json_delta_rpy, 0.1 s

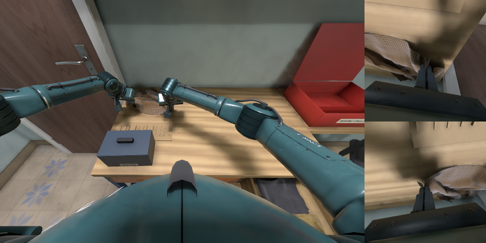R 623 58 841, 52 6 -85, -12 99 0, 2. L 652 275 841, 48 -6 -88, 14 99 0, 3. Base. Head 0 49. Camera 107 0 1297, 66 0 -75, 0 -100 0

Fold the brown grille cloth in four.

{"right": {"position": {"x": -1.0, "y": -6.6, "z": 5.1}, "rotation": {"roll": 0.0, "pitch": 0.2, "yaw": -0.7}, "grip": 0.00}, "left": {"position": {"x": -2.7, "y": -4.1, "z": 5.3}, "rotation": {"roll": 0.1, "pitch": 0.0, "yaw": 0.7}, "grip": 0.00}}
